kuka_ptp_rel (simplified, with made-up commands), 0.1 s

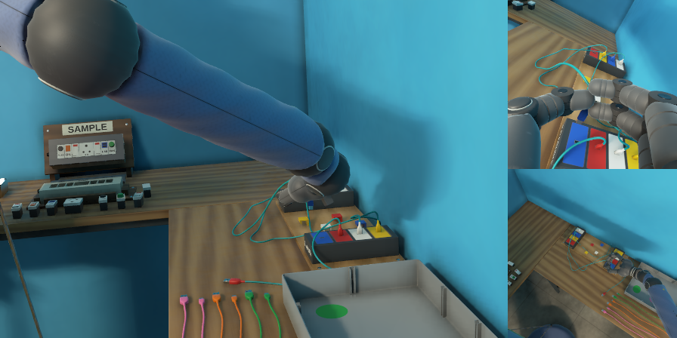R joints 60 59 -91 94 -14 35 119, 768 -200 156, 18 92 -35, 94 -5 35, 0, tips 0 -9 159, 15 5 161, -15 6 160. Torso joints 862. Base. Camera 340 -1481 537, 23 94 -24, 97 -25 -6

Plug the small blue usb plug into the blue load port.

PTP_REL {A1 -0.17, A2 -0.37, A3 0.02, A4 -0.90, A5 0.63, A6 1.15, A7 -0.26}
GRIP(0.4)
